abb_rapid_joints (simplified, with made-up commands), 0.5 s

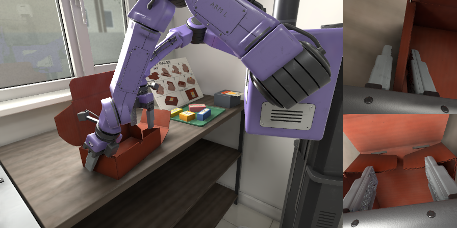R joints 114 7 57 85 -40 -76 5, 499 9 80, 1 0 -100, -99 16 -1, 70. L joints 136 -9 -2 111 -38 8 -152, 562 230 31, 51 1 -86, -19 -97 -12, 25. Torso joints 717. Base. Camera 155 660 382, 30 -89 -35, -95 -31 -4
T_ROB_R: MoveAbsJ [114.1,7.1,56.6,85.2,-39.8,-76.2,5.2], v10, fine, tool0;
T_ROB_R: g_MoveTo 70.1;
T_ROB_L: MoveAbsJ [136.1,-8.7,-2.1,111.4,-37.9,8.1,-151.6], v10, fine, tool0;
T_ROB_L: g_MoveTo 25.1;
Set_torso [716.7];
Set_base [0.0,0.0,0.0];

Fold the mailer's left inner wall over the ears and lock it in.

T_ROB_R: MoveAbsJ [113.2,6.9,56.4,84.5,-40.0,-76.0,4.7], v10, fine, tool0;
T_ROB_R: g_MoveTo 70.3;
T_ROB_L: MoveAbsJ [137.1,0.2,0.3,112.0,-41.9,9.3,-152.2], v80, fine, tool0;
T_ROB_L: g_MoveTo 0.1;
Set_base [0.1,0.0,0.0];
